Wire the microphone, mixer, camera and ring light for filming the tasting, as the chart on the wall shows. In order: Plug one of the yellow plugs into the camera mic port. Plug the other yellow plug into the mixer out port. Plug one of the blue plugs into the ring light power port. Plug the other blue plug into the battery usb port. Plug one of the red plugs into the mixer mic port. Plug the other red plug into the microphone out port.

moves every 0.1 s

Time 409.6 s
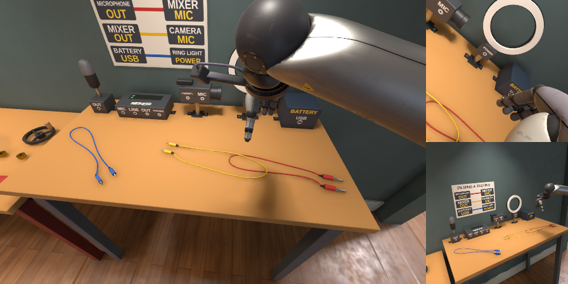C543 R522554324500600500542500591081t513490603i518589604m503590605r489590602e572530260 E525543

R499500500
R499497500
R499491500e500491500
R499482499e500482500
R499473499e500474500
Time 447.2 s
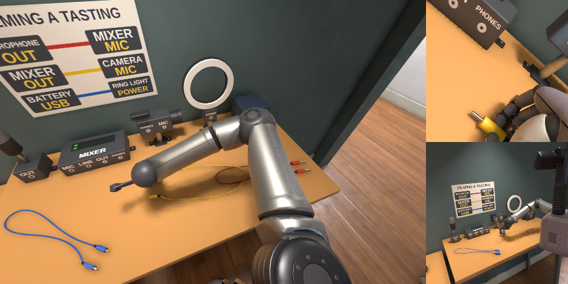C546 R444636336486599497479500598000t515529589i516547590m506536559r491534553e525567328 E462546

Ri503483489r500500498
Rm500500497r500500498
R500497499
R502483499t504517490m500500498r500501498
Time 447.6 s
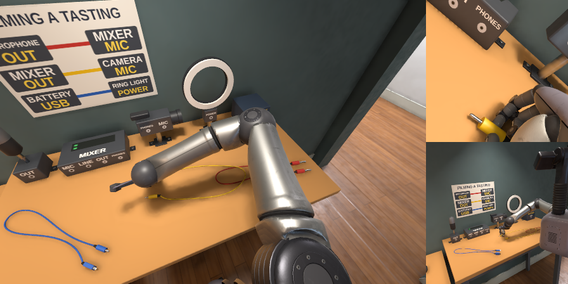C546 R444636336486599497479500598000t513529589i516547591m506536555r491534550e525567328 E462546

R504466500500501500500
R509449503498507502500m500501499r500501498
R513441506494513505500
R517448508491521508500
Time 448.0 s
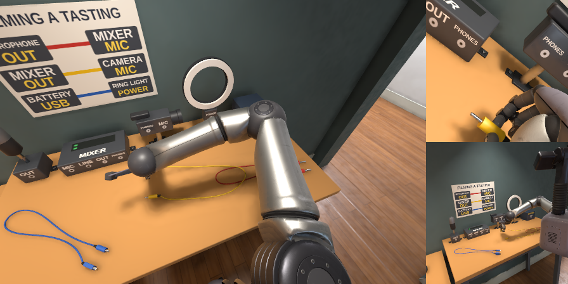C545 R446623337484599496485502599000t514529589i516547591m506537554r491535548e530560327 E462546

R518460510488526511500e524493497
R517470511486529512500e522500498
R517475512486530512500
R517476512486531512500
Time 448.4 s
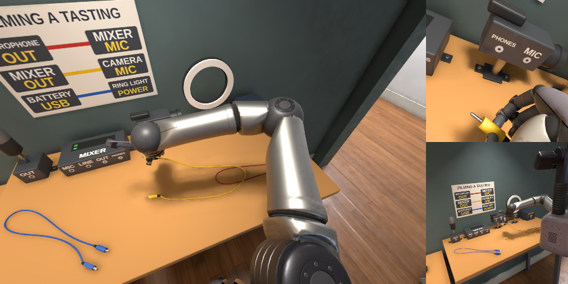C546 R451611341469594489515517598000t514529589i516547591m506537553r491536548e537559326 E462546

R517476512486531512500
R517476511485531512500
R517476511485531513500
R517477511486531512500
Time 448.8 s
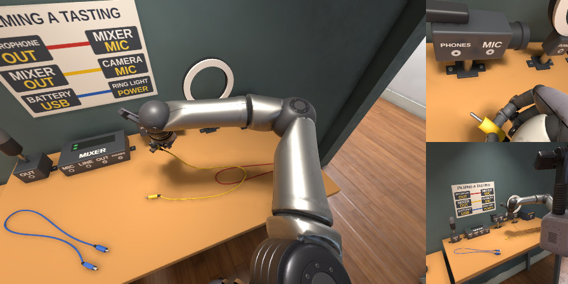C546 R457603345451586488543536582000t514529589i516547591m506537553r491536548e543558325 E462546

R516477510486531512500
R514480509488527510500
R512483507490522509500
R508488505493516506500
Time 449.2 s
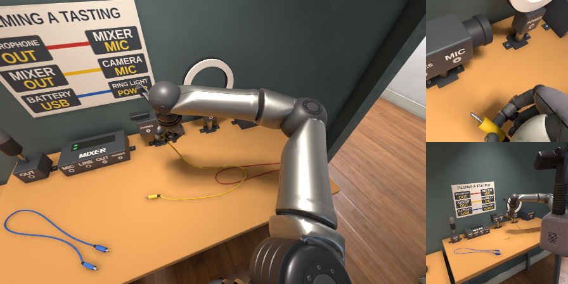C546 R461596348438578494561553559000t514529589i516547591m506537553r491536548e547558324 E462546

R506491503495511504500
R503494501497507502500
hold
hold
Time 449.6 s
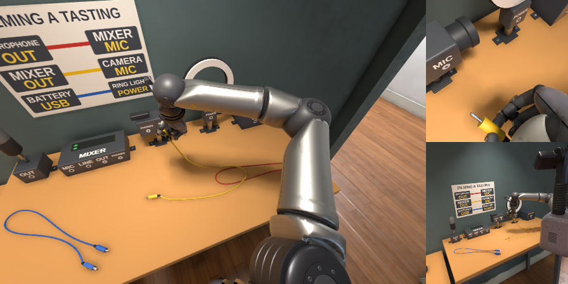C546 R463594349434575497564558550000t514529589i516547591m506537553r491536548e548558323 E462546

hold
hold
R497511507495504500500
R494524516490508499500
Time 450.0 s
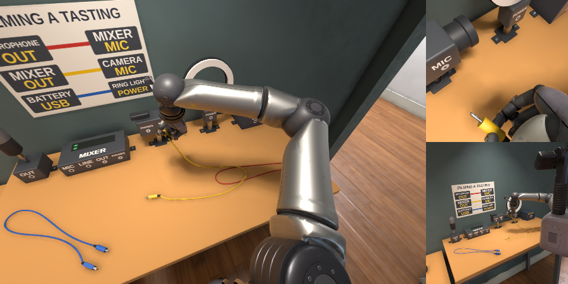C545 R462596351434575496565559547000t514529589i516547591m506537553r491536548e548558324 E462546

R490539527483514498500
R488547534479517497500
R487543537481516497500
R487532536487512498500
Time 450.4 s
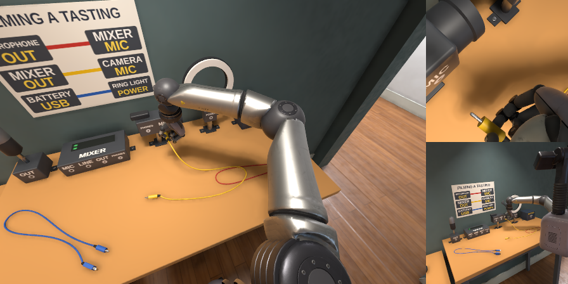C546 R458610361436576491573565521000t514529589i516547591m506537553r491536548e538561326 E462546

R489518530493507499500
R491507523
R494502513
R497499506
